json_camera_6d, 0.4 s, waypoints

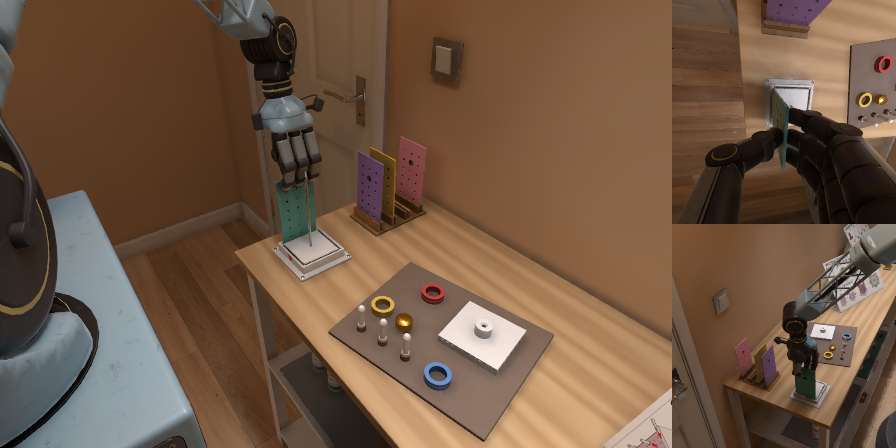R -91 -101 969, 14 89 43, 56 29 -78, 0, tips 0 -12 174, 30 9 177, 0 9 177, -30 9 177. Base. Camera 1474, -3 -82 -57
{"arm": {"position": [-0.091, -0.101, 0.969], "rotation": [0.820, -0.345, 0.456, 0.556, 0.291, -0.779], "gripper": 0.000, "thumb": [0.000, -0.012, 0.174], "index": [0.030, 0.009, 0.177], "middle": [0.000, 0.009, 0.177], "ring": [-0.030, 0.009, 0.177]}, "base": [0.000, 0.000, 0.000]}

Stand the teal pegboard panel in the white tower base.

{"arm": {"position": [-0.092, -0.101, 0.972], "rotation": [0.820, -0.347, 0.455, 0.547, 0.240, -0.802], "gripper": 0.000, "thumb": [0.000, -0.013, 0.175], "index": [0.030, 0.010, 0.177], "middle": [0.000, 0.010, 0.178], "ring": [-0.030, 0.010, 0.177]}, "base": [0.000, 0.000, 0.000]}
